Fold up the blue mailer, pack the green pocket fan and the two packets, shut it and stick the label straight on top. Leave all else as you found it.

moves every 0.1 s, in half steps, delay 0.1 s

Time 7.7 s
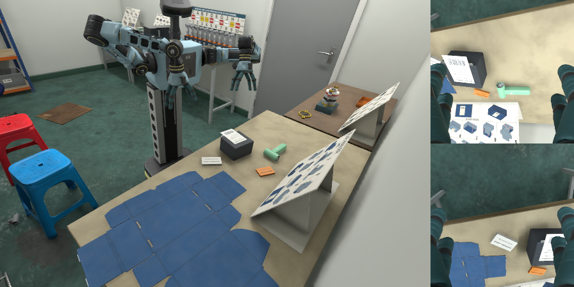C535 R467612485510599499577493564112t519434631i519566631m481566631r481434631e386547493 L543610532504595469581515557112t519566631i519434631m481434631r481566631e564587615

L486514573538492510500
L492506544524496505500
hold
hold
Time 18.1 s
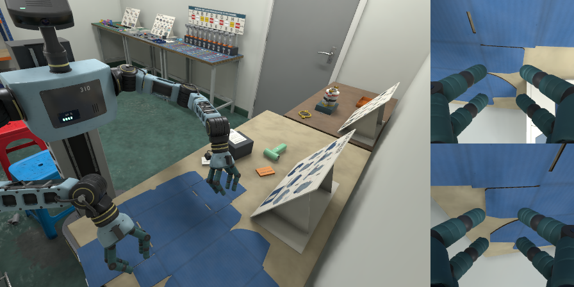C535 R457656325547583470569486571035t519474630i519525630m481525630r481475630e354607338 L519649385519585451580515558036t519527630i519475630m481475630r481525630e475605481

L519570489
L506546496
hold
hold
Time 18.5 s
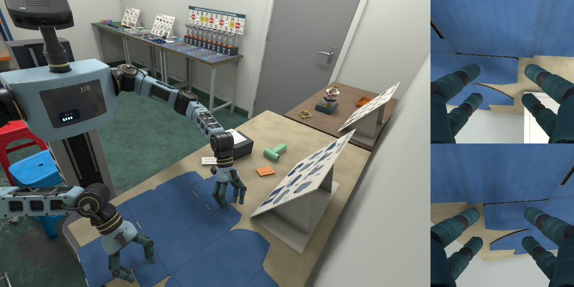C535 R458661325548582469569486571046t518469631i519531631m481531631r481469631e355610339 L524661381521582447582515556046t519531631i519469631m481469631r481531631e473610476

hold
hold
R496500506 L496502506
R488498509 L488500509t501501500
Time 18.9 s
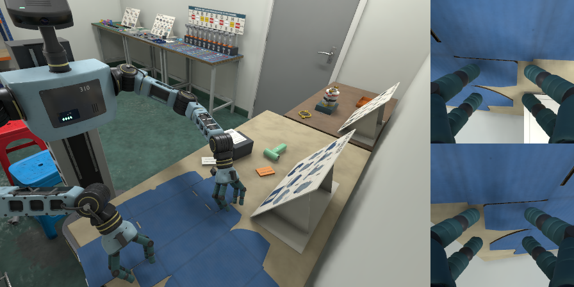C535 R458661325549582469569486571046t518469631i519531631m481531631r481469631e355610339 L524661381522582447582514556045t518530631i519469631m481469631r481531631e472611476

R466498500504500502500 L466500500502500502500
R442498489506500504500t501499500 L442500489506500506500t501502500e502492502
R425498476510500507500 L419500482508498508500e500496498
R417498472512496509500t501499500 L407502483509496511500e500496498
